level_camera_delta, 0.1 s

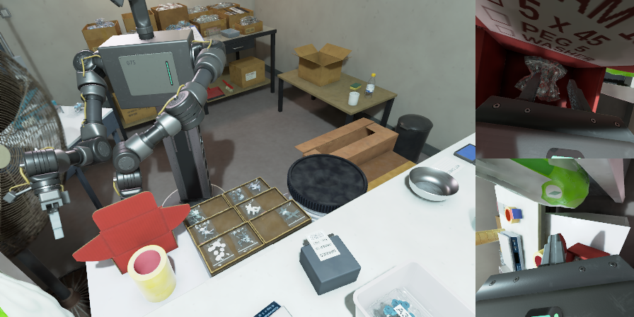R -548 598 455, 21 75 -63, -62 60 51, 0. L -394 751 544, 1 88 -47, -85 -24 -47, 52. Base. Camera 1618, -5 62 78, 100 8 0

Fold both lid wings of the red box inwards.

R500500501500500500501 L503454510499501499492 B500500500
